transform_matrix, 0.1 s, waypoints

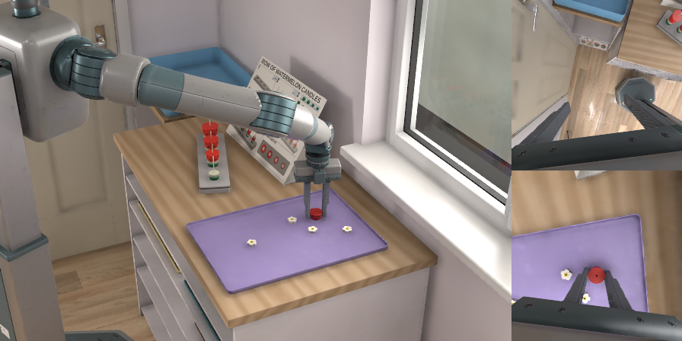R 588 -508 23, 0 0 -100, 75 -66 0, 38. L 384 545 435, 0 0 -100, 0 -100 0, 128. Base. Camera -868 -1659 1238, 63 60 -50, 69 -73 -1
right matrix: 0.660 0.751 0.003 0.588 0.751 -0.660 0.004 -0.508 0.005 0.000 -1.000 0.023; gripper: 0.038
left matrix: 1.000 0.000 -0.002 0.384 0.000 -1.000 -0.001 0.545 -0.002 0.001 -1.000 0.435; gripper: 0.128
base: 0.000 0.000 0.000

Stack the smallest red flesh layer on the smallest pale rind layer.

right matrix: 0.660 0.751 0.004 0.588 0.751 -0.660 0.004 -0.508 0.006 0.000 -1.000 0.024; gripper: 0.032
left matrix: 1.000 0.001 -0.001 0.384 0.001 -1.000 -0.001 0.546 -0.001 0.001 -1.000 0.435
base: 0.000 0.001 0.001
